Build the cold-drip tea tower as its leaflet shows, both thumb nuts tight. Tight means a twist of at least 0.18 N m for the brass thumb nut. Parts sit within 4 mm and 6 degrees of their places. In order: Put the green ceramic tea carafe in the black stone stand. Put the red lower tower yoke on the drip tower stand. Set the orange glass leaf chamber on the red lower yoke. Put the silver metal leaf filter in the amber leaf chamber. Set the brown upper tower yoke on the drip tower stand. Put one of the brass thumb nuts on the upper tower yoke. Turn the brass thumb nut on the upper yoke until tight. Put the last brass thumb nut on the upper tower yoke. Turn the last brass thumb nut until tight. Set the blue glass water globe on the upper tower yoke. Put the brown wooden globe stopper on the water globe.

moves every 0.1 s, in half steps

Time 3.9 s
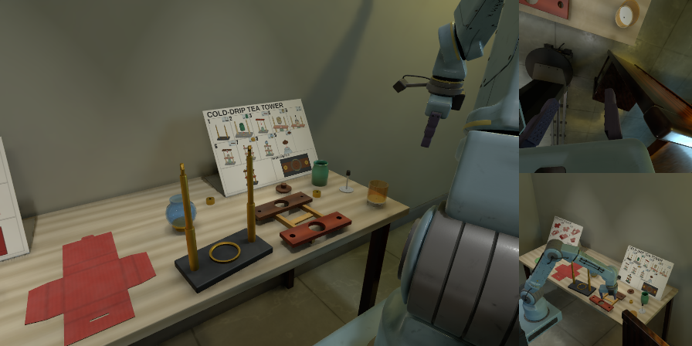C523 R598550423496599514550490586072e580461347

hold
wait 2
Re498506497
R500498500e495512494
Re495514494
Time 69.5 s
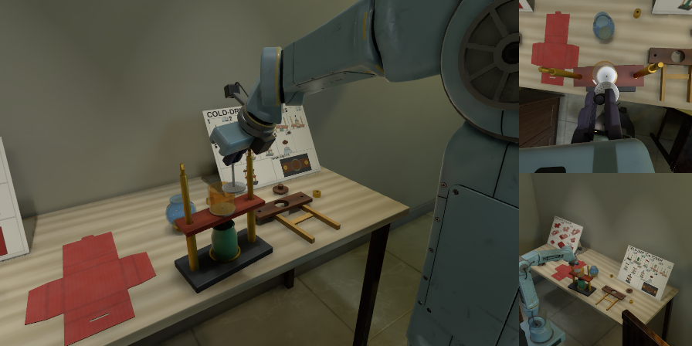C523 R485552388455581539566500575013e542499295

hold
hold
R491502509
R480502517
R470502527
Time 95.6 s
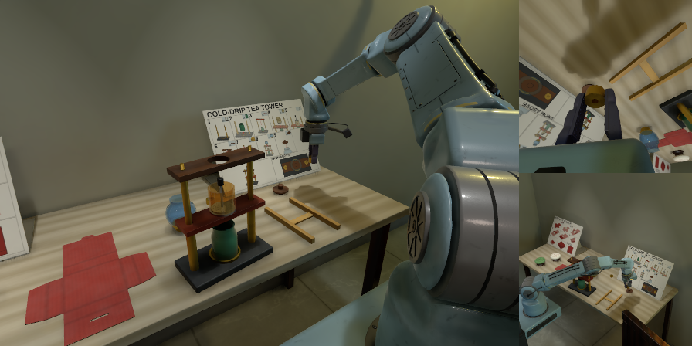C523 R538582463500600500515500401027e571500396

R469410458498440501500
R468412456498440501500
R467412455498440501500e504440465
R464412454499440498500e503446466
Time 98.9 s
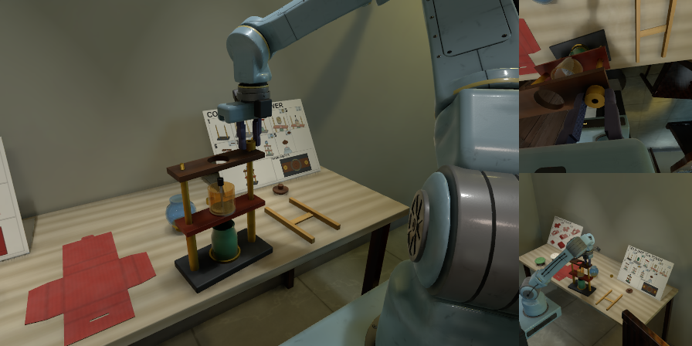C523 R495552408500600500580500560027e565470378

R499508498
R500500500
hold
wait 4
R500500497500524500500
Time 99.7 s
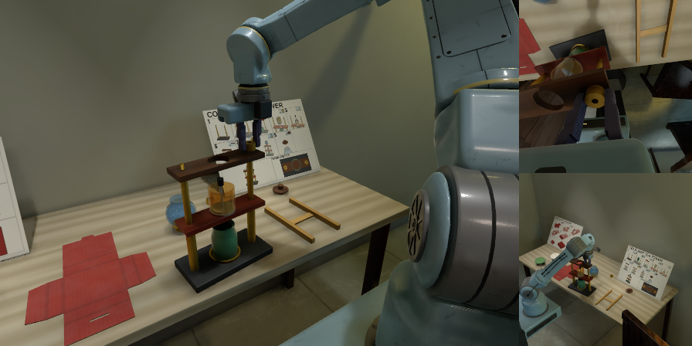C523 R495552407500600499582500558027e565470378

R501500494500552500500
R501500492500574500500e466456463
R502500489500592500500e441434439
R501500487502602499500e447448447
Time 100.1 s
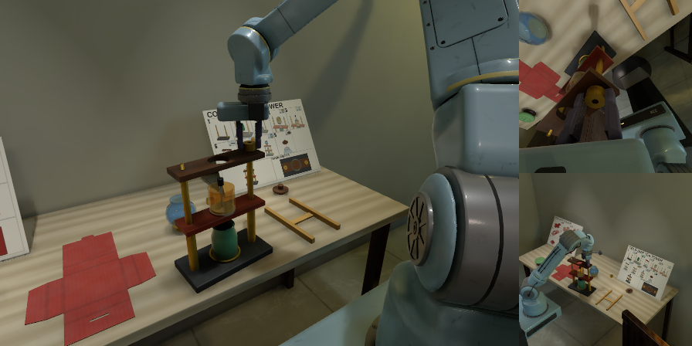C523 R496552406500600499600500500027e558461371

R499500488502602499500
R496498488500604500500
R495498489500604500500
R493498490502604499500
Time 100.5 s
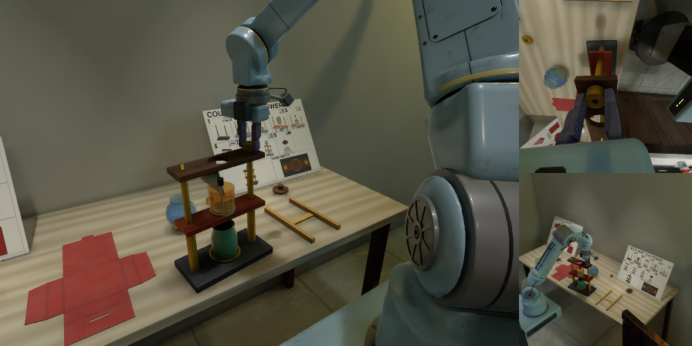C523 R495552403500600500571500429026e551456364

R491498491500606500500
R489498495500608500500
R488498497500608500500
R489498498500608500500
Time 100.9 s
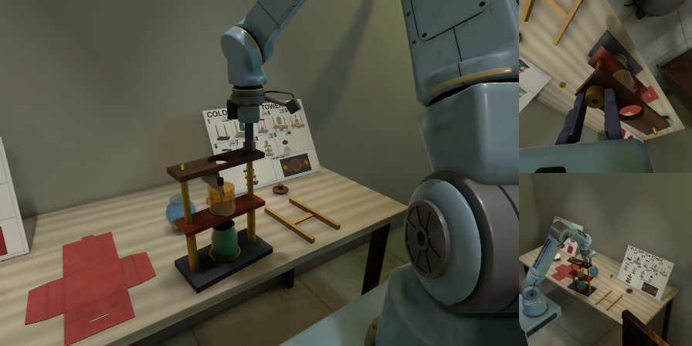C523 R493552402500600500507500400026e543453360

R488498501500608500500
R490498503500610500500e473496490
R492498506500610500500
R493498507500612500500
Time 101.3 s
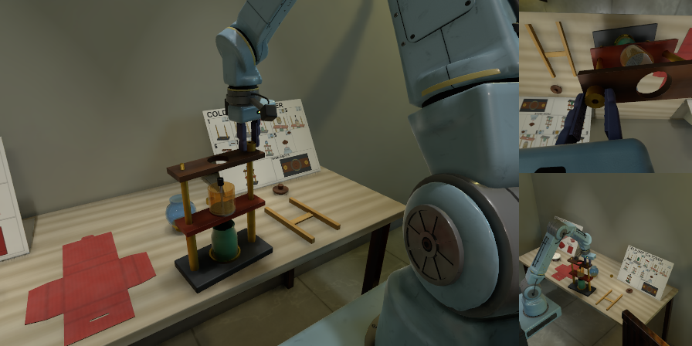C523 R490552404500600500423500437026e537452357

R494498509500612500500
R497498510500606500500
R499498508500580500500
R501498504500550500500
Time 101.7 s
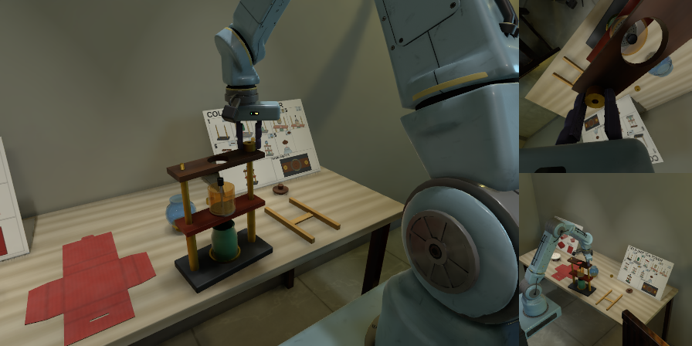C523 R489552406500600500400500500026e531452355

R501498502500540500500
R501498502500538500500
R501498502500538500500
R502498503500544500500
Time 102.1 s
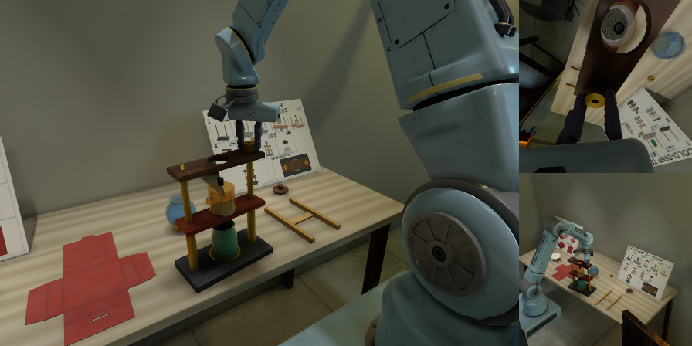C523 R489552407500600500404500529026e528452354

R504498505500572500500
R506498508500600500500e485500493
R509498506500612500500
R511498505498612501500
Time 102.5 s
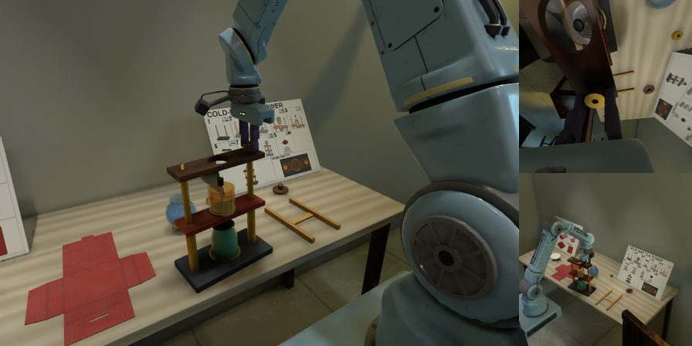C523 R491552409500600500450500587026e525452353

R511498502500612503500
R513498501501614502500
R513498498500614500500
R511498495500614500500
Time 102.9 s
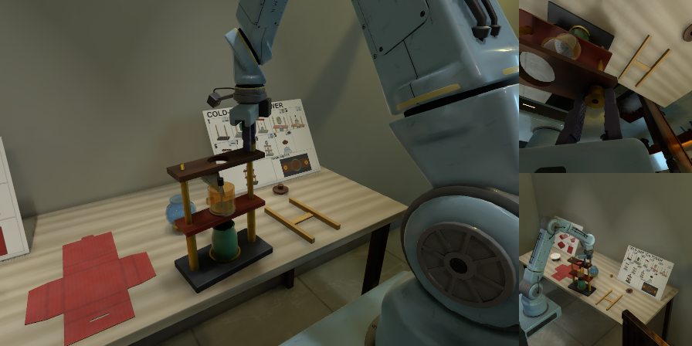C523 R494553409500600500534500594026e520452350

R510498493500612500500
R509498491500608500500
R506498491500588500500e487498485
R504500495500556500510
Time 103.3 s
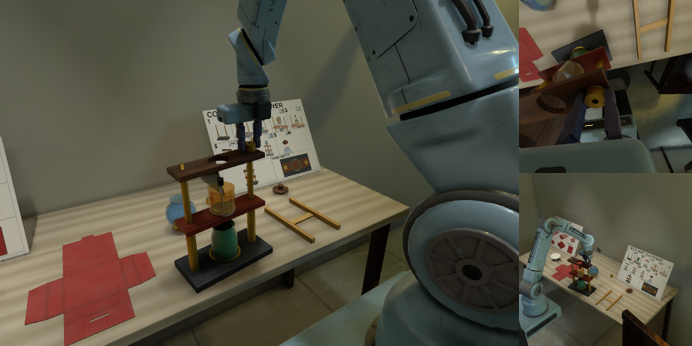C523 R496553407500600500588500548026e515451346

R503500500500504500509
R500500507500456500500
R495500511500418500500
R491500511500396500500
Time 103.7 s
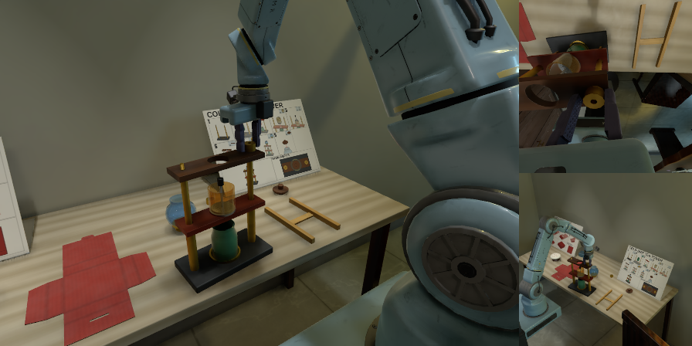C523 R495552409500600500561500579036e517451347

R486500508500386500500
R486500505500386500500
R484500502500388500500
R484500499500386500500
